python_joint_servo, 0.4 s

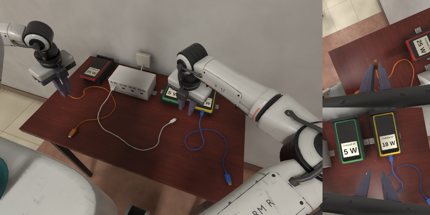R joints 113 41 -109 100 -84 81 -106, 512 -212 92, 17 -6 -98, -31 -95 0, 30. L joints 117 50 -113 114 -82 89 -44, 423 262 84, 4 17 -98, 97 -24 0, 12. Torso joints 240. Base. Camera 111 -233 605, 58 17 -80, 34 -94 4
right.servo_j([1.967, 0.720, -1.902, 1.741, -1.467, 1.410, -1.846])
right.gripper.move(0.030)
left.servo_j([2.044, 0.865, -1.968, 1.984, -1.427, 1.557, -0.762])
left.gripper.move(0.012)
torso.move(0.240)
base.move(0.000, 0.000, 0.000)

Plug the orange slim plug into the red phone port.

right.servo_j([1.979, 0.677, -1.919, 1.769, -1.454, 1.397, -1.705])
left.servo_j([2.000, 0.878, -1.934, 1.915, -1.491, 1.503, -1.288])
left.gripper.move(0.000)
base.move(0.000, 0.000, 0.001)
